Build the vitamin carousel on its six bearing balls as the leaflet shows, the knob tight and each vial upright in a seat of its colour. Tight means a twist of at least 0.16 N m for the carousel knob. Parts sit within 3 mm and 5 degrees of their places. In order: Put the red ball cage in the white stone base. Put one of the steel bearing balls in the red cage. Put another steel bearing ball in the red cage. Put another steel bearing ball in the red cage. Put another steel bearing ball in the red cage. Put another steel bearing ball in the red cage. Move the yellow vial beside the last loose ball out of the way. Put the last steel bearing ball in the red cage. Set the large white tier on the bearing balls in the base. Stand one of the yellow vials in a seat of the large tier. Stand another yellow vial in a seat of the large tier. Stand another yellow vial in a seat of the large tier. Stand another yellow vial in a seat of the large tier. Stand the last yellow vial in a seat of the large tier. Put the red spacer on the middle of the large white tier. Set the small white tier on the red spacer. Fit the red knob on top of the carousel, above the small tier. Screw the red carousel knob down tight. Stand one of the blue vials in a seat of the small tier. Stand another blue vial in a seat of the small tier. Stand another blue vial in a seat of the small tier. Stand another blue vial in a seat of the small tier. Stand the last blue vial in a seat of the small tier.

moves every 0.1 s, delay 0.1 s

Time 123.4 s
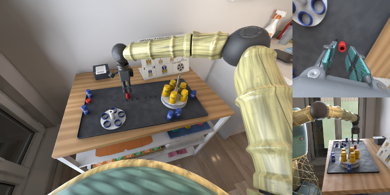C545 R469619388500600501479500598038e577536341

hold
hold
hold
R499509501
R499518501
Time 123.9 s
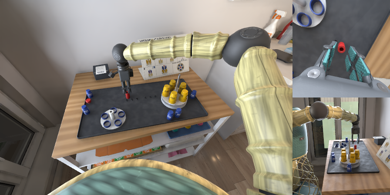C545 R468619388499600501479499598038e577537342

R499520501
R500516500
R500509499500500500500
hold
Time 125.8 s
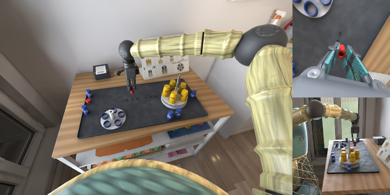C545 R481611388499600501473499596021e592532337

R541463498499495500500
R540463498500495499500
R540464498500494499500
R540464497499494499500
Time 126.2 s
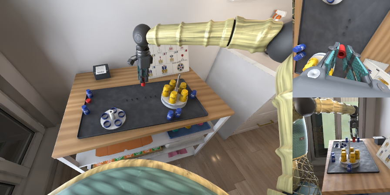C545 R499595388499600502465498594021e607526328

R542464498499494499500
R543466498499494500500
R545471498499494500500
R548477498500494499500
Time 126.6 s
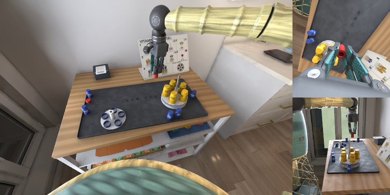C545 R515581387499600501458499591021e618522321

R551485498500494499500e534504477
R551492497499495499500e534509478
R543498498499496499500
R531499499500497500500
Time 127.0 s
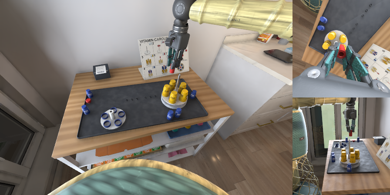C545 R540574386499600501449499586021e635524309

R515500499500498499500
R504500500
hold
hold
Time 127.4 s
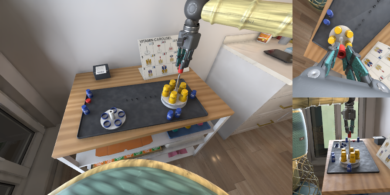C545 R546574386500600501447499585021e637525307

hold
hold
R499502500
R499505500
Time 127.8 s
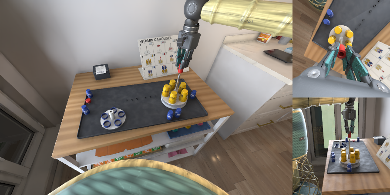C545 R546574386500600501447499585021e637525307

R500506500
R500505500
R500505500499500500500
R499506500
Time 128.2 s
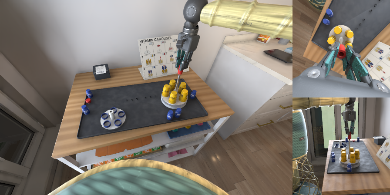C545 R546576386500600501447499585021e638526308

R499506500
R500505499
R500504499
R499505500
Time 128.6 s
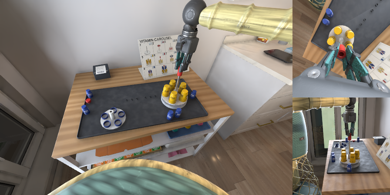C545 R546579386500600500447500585021e638527308

R499505500
hold
hold
hold
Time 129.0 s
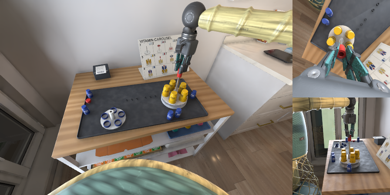C545 R546580386500600500447500585021e638527308

hold
hold
R499499500
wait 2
R499513500
R499526500
